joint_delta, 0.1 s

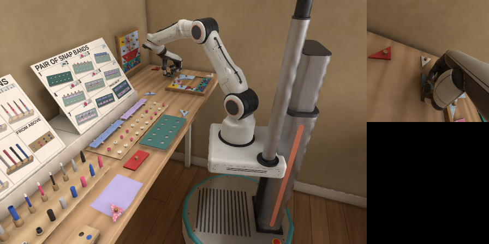R joints 41 36 78 -67 83 79, 461 -545 5, -3 -4 -100, -62 -78 5, 0, tips 24 51 154, 26 82 156, 9 62 104, -14 57 93, -30 56 84. Torso joints 390. Base. Camera 192 991 640, 10 -84 -54, -99 -12 0

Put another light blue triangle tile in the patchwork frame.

R500499499500502497500t500501500i499499500m500500496r500501496l501500497
